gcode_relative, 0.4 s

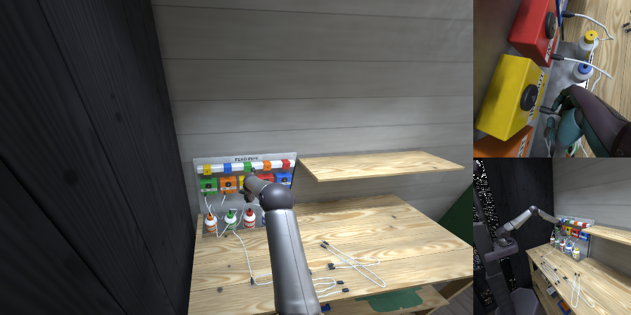R 806 1 231, 56 53 -64, 0 -77 -64, 5, tips 17 32 106, 18 62 108, 7 43 73, -10 40 64, -22 40 59. Base. Camera 34 142 924, 87 -11 -47, -13 -99 0

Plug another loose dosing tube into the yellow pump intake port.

G91 G1 X0.0 Y0.0 Z0.0 A0.0 B0.0 C0.0 S0.0
M100 (index) 0.3 2.0 -0.7
M100 (base) -0.3 0.0 0.0
